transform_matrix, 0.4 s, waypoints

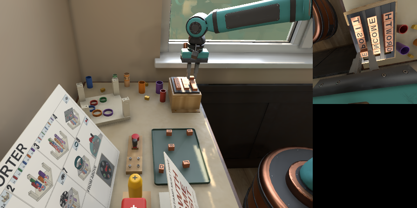R 640 -307 116, 0 -1 -100, 100 -1 0, 19. Camera 871 588 572, -7 -82 -56, -100 6 3
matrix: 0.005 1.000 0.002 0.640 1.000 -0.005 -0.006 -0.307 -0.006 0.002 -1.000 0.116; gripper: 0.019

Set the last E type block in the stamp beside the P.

matrix: 0.007 1.000 -0.002 0.638 1.000 -0.007 -0.012 -0.307 -0.012 -0.002 -1.000 0.105; gripper: 0.000
